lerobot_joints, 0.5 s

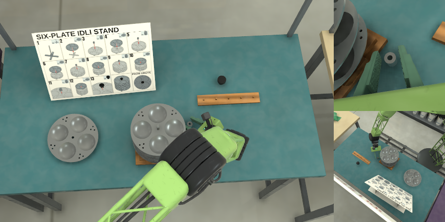R joints 9 73 83 68 60 28, 965 52 23, 5 80 -59, 100 -5 0, 34. Torso joints 873. Base. Camera 505 -193 1497, 28 21 -93, 62 -78 1
{"j1.pos": 9.1, "j2.pos": 72.6, "j3.pos": 82.9, "j4.pos": 68.3, "j5.pos": 59.7, "j6.pos": 28.3, "grip.pos": 33, "t1.pos": 873.3, "forward.pos": 0.0, "left.pos": 0.0, "turn_left.pos": 0.0}

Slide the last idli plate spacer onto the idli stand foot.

{"j1.pos": 9.1, "j2.pos": 73.6, "j3.pos": 82.2, "j4.pos": 68.4, "j5.pos": 59.6, "j6.pos": 28.2, "grip.pos": 33, "t1.pos": 873.4, "forward.pos": 0.0, "left.pos": 0.0, "turn_left.pos": 0.0}
